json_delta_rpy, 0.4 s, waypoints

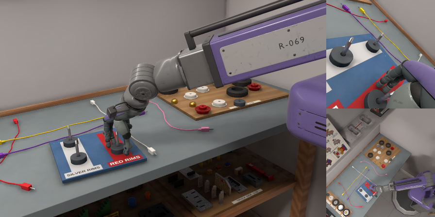R 528 356 27, 0 0 -100, 99 14 0, 53, tips 15 12 122, 24 81 123, 6 80 123, -8 29 72, -17 31 63. Base. Camera -196 693 447, 77 -52 -37, -57 -82 -3

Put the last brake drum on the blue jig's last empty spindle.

{"arm": {"position": {"x": 6.9, "y": -7.4, "z": 26.1}, "rotation": {"roll": 0.0, "pitch": 0.2, "yaw": -0.9}, "grip": 0.56, "thumb": {"thumb_x": 0.0, "thumb_y": 2.1, "thumb_z": 0.0}, "index": {"index_x": 0.0, "index_y": 0.5, "index_z": 0.0}, "middle": {"middle_x": 0.0, "middle_y": 0.4, "middle_z": 0.0}, "ring": {"ring_x": -0.3, "ring_y": 1.9, "ring_z": 5.1}, "little": {"little_x": -0.2, "little_y": 1.5, "little_z": 5.5}}, "base": {"forward": -0.1, "left": -0.3, "turn_left": 0.0}}
